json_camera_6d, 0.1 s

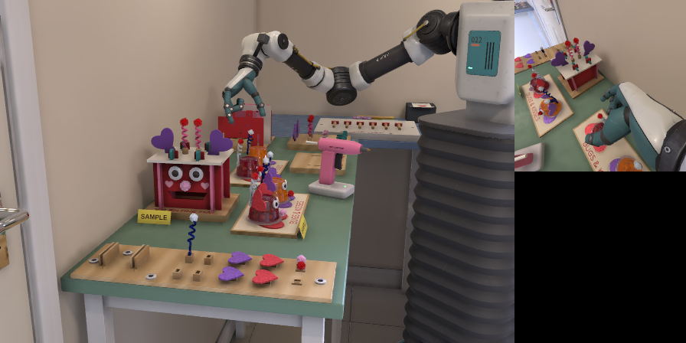R -30 -150 1482, 32 93 -19, -91 25 -33, 52, tips 15 1 125, 15 92 126, 6 44 74, -10 40 66, -21 39 60. Base. Camera 434, 0 -96 -27
{"arm": {"position": [-0.030, -0.150, 1.482], "rotation": [0.264, -0.281, -0.923, -0.910, 0.246, -0.335], "gripper": 0.052, "thumb": [0.015, 0.001, 0.125], "index": [0.015, 0.092, 0.126], "middle": [0.006, 0.044, 0.074], "ring": [-0.010, 0.040, 0.066], "little": [-0.021, 0.039, 0.060]}, "base": [0.000, 0.000, 0.000]}

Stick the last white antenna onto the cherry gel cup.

{"arm": {"position": [0.030, -0.143, 1.470], "rotation": [0.283, -0.529, -0.800, -0.827, 0.289, -0.483], "gripper": 0.051, "thumb": [0.015, 0.002, 0.125], "index": [0.015, 0.092, 0.125], "middle": [0.006, 0.044, 0.074], "ring": [-0.010, 0.040, 0.065], "little": [-0.021, 0.039, 0.059]}, "base": [0.000, 0.000, 0.000]}
